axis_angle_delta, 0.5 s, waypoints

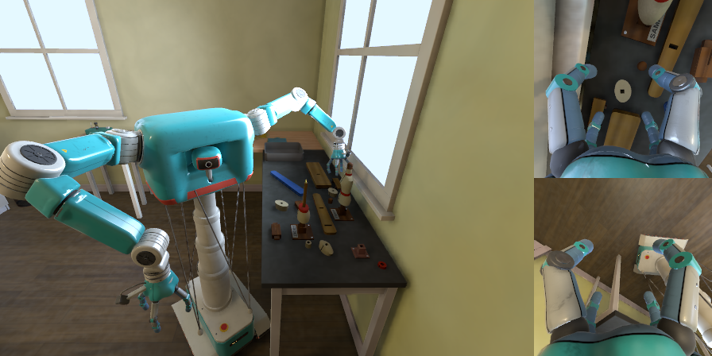R 427 -307 133, 1 -1 -100, -77 63 -1, 102, tips 0 -58 123, 58 0 123, 0 58 123, -58 0 123. L 207 712 172, 25 -9 -96, 39 -90 18, 91, tips 0 52 123, 53 0 123, 0 -53 123, -52 0 123. Base. Camera 938 -353 754, -71 54 -45, 60 80 1

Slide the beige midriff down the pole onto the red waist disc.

right position: 0.0 0.0 0.0; gripper: 10.3; thumb: 0.0 0.0 0.1; index: 0.0 0.0 0.0; middle: 0.0 0.1 0.0; ring: 0.0 0.0 0.0
left position: 0.0 0.3 -13.6; rotation: -0.38 -0.78 0.49 4.3; gripper: 9.2; thumb: 0.0 0.0 0.0; index: 0.0 0.0 0.0; middle: 0.0 0.0 0.0; ring: 0.0 0.0 0.0
base: 0.0 0.0 0.0
